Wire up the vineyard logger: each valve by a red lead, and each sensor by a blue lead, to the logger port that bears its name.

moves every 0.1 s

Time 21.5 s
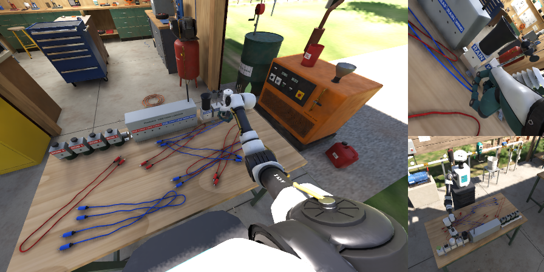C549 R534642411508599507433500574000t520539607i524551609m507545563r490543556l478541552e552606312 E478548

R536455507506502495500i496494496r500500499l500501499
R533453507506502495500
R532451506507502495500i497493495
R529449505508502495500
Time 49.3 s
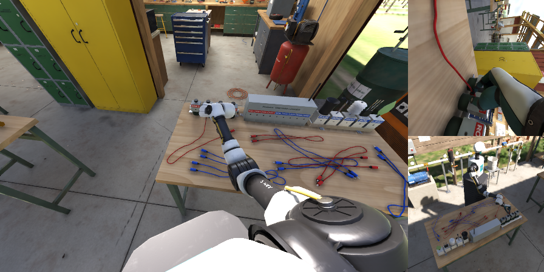C549 R504641420509569571401500512002t516534625i516558626m506545563r490542557l478542551e536612307 E478548

hold
R500496501t501514496i502487496
R500495503500499500500t501515495i502486495
R500495504r500501499
R500497504m500500499
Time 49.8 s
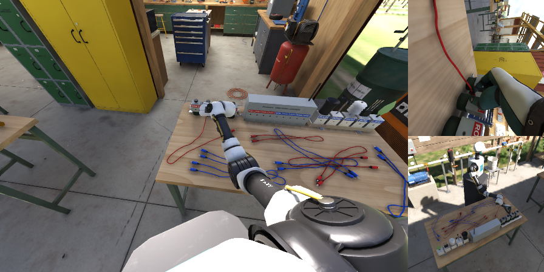C549 R504640422508570571401500511002t516535625i516558626m506545563r490543556l478542551e536611308 E478548

R501498504t501515495
R501497503
R501498501
Rt501518494i503483493
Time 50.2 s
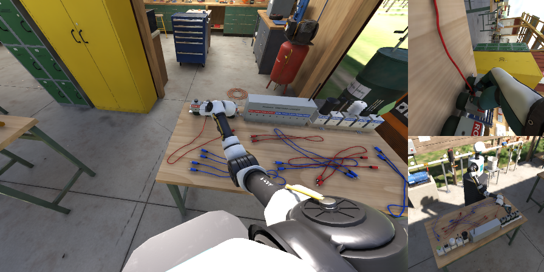C549 R505640423508570571401500511002t516535625i516558626m506545563r490543556l478542551e536610310 E478548

Rt502520493i504480492
Rt502523491i504477490
Rt502526490i504475489
Rt502527489i502474487
